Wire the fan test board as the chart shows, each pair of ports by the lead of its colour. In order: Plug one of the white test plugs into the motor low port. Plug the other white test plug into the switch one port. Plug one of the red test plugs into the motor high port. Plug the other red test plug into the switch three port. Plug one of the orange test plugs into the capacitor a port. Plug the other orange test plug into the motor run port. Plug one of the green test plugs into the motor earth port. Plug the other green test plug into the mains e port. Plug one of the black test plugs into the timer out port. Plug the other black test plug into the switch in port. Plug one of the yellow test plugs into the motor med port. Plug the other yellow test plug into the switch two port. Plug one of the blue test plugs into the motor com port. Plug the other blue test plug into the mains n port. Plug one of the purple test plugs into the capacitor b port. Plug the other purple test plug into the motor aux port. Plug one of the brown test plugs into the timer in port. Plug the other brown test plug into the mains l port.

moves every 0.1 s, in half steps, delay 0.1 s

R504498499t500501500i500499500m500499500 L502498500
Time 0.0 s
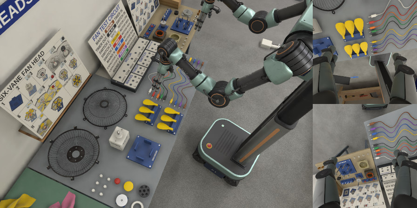C560 R584747545500600500439500420126t500425646i512574647m488574647e648709502 L518750433500600500561500580126t500575645i512426647m488426647e581716389

R517502502504506501500t500509500i500491500m500491500
R537506509509518502500t500512500i500488500m500488500
R566512517515534504500t500511500i500489500m500489500 L504496499
R590518523522546505500t500508499i500490499m500490499
R611524526528556505500t500506500i500489500m500489500
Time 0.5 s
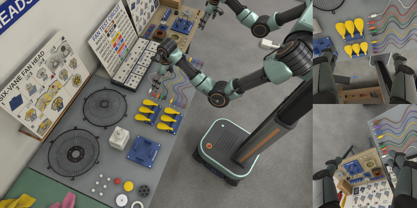C560 R593749548499600508427505432106t500438646i512561647m488561647e653714499 L518750433500600500561500580126t500575645i512426647m488426647e580716389

R619524531530558505500t500506500i500489500m500489500
R625528531528558505500t500506500i500488500m500488500
R626530535526556506500t500507500i500489500m500489500
R624528536526552504500t500508500i500489500m500489500
R623528534526550504500t500508500i500488500m500488500
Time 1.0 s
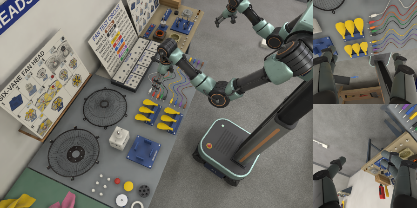C560 R624756556504595532403512479079t500447646i512544647m488544647e678727492 L518750432500600500561500580126t500575645i512426647m488426647e580716389

R621528532524548505500t500509500i500488500m500488500
R625528533524548505500t500509500i500488500m500488500
R623528534524546505500t500509500i500488500m500488500
R622528534522546505500t500511500i500487500m500487500
R624528536522548505500t500512500i500494500m500494500
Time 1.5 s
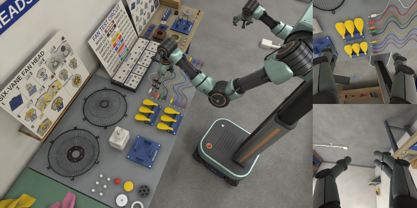C560 R656763565518586547403507523049t500461646i512526647m488526647e709728495 L519750433500600500561500580126t500575645i512426647m488426647e580716389

R626528535524548505500t500512500i500494500m500494500
R622528534524548505500t500513500
R621528532524550506500t500502499i500498499m500498499
R623528534526556506500t500510497i500490497m500490497
R622528534528558505500t500505500i500499500m500499500
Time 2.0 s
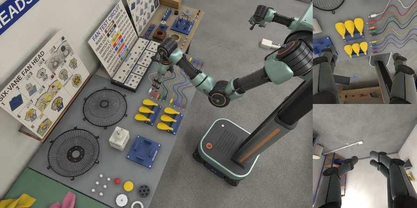C560 R688771575536577553422494563026t500475645i512519646m488519646e734717503 L519750433500600500561500580126t500575645i512426647m488426647e580716389

R615526534530560505500t500509498i500495499m500495499
R606524530531558507500t500516494i500490496m500490496
R588520524524550506500t500500501i500503501m500503501
R571514520519538504500
R544506512513524503500
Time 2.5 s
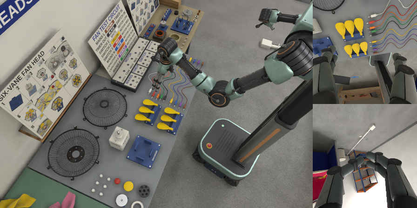C560 R716777582558567547461473588008t500487643i512512645m488512645e741710510 L519750433500600500561500580126t500575645i512426647m488426647e580716389

R519502504t500496501
Ri500501500m500501500
hold
hold
hold
R501498498
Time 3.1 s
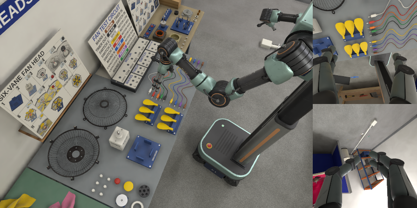C560 R720778584561566545467469589020t500481645i512518647m488518647e741709511 L519750433500600500561500580126t500575645i512426647m488426647e580716389

R501496496
hold
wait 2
B502502503
B508507510
B516515520
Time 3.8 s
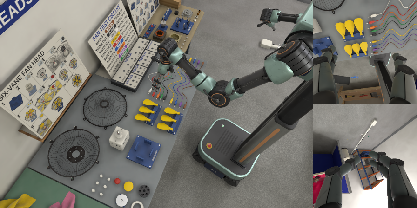C560 R719778583560566545467469589020t500481645i512518647m488518647e741709511 L518750432500600500560500580126t500575645i512426647m488426647e580716389

B524523531
B531531542
B538537550
B543542557
B546546562
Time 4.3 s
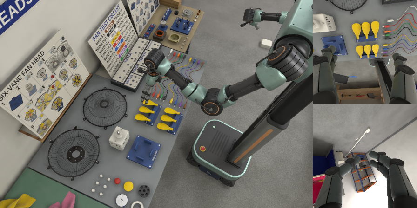C560 R682778585554566552457469585020t500481645i512518647m488518647e712709516 L501750411500600500551500586126t500575645i512426647m488426647e567716375

B548549566
B548550566
B548550567
R505496497500500500500 B548549566
B546547563
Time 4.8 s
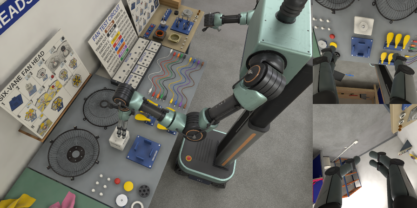C560 R601778573540566564437469571020t500481645i512518647m488518647e643708513 L470750358500600500527500596126t500575645i512426647m488426647e543716337

B542543558
B537537550
B532531543
B524523533
B516515522
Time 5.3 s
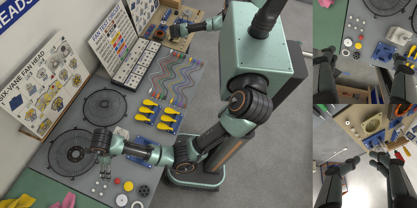C560 R550778552528565570425469559020t500481645i512518647m488518647e607708503 L458750318500600500510500600126t500575645i512426647m488426647e534716314

B509508512
hold
hold
hold
hold
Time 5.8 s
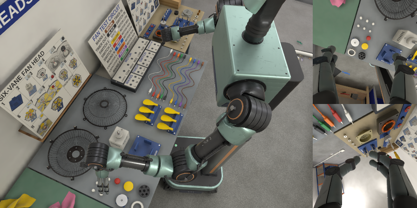C560 R539778547525566571423469555020t500481645i512518647m488518647e598708500 L457750309500600500505500600126t500575645i512426647m488426647e533716308

hold
hold
hold
hold
hold
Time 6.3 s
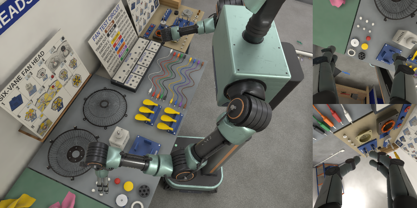C560 R538778547525566571423469556020t500481645i512518647m488518647e597709500 L457750309500600500505500600126t500575645i512426647m488426647e533716308

hold
R504518499500496500500
R506538499500494500500
R508562500500492500500
R509574502500490502500
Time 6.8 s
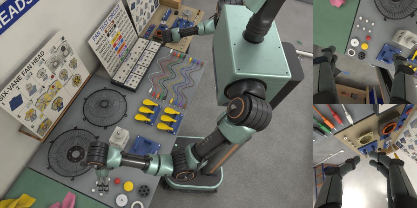C560 R539783547523566572421469554020t500481645i512518647m488518647e597712496 L457750309500600500505500600126t500575645i512426647m488426647e533716308

R508572500500492502500
R506554499500494500500
R504530499500496500500
R502508500
hold
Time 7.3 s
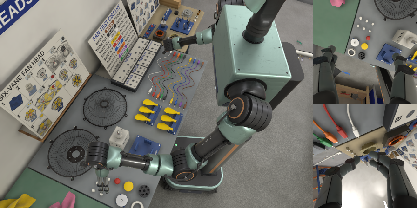C560 R540797548519565573419469549020t500481645i512518647m488518647e595717489 L457750309500600500505500600126t500575645i512426647m488426647e533716308

hold
R504498499
hold
R500506500
R496522501500504500500
R496538501500508500500
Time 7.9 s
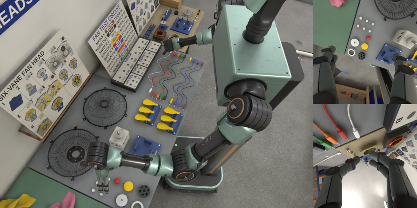C560 R540799548519566573419469549020t500481645i512518647m488518647e595717489 L457750309500600500505500600126t500575645i512426647m488426647e533716308

R495546503500512502500
R496546501500510502500
R498542499
R500532498500502500500
R501526498
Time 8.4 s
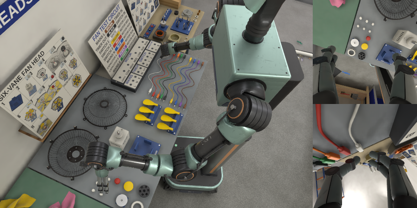C560 R539810548524565572423469555020t500481645i512518647m488518647e584722483 L457750309500600500505500600126t500575645i512426647m488426647e533716308

R502514500
hold
hold
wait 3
R502498501
hold
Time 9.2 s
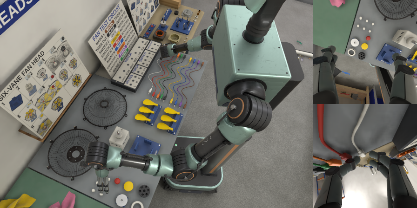C560 R539813548525566571423469555020t500481645i512518647m488518647e580723481 L457750309500600500505500600126t500575645i512426647m488426647e533716308

hold
R502498500
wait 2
R502500500
R502504500
R502506500
R501506498
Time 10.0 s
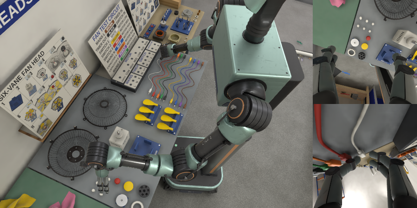C560 R539814549525565572423469555019t500482645i512518647m488518647e579723481 L457750309500600500505500600126t500575645i512426647m488426647e533716308

R503508497
R504508499
R502498500t500496502
hold
Rt500496502
